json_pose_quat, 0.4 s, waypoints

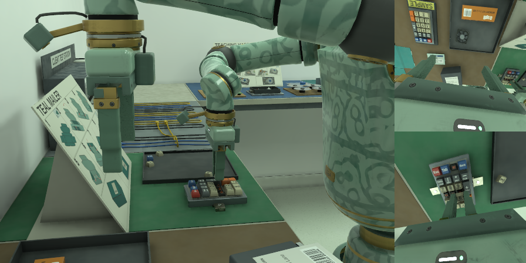R 416 -18 58, 1 0 -100, 11 -99 0, 18. L 575 385 257, 0 0 -100, 0 -100 0, 110. Base. Camera 495 866 408, -3 -96 -27, -100 3 0
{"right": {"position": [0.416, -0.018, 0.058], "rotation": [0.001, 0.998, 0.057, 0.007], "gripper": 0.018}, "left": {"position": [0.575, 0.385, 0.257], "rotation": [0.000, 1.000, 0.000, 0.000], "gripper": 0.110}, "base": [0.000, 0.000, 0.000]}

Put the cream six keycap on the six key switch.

{"right": {"position": [0.417, -0.018, 0.053], "rotation": [0.001, 0.999, 0.053, 0.007], "gripper": 0.012}}
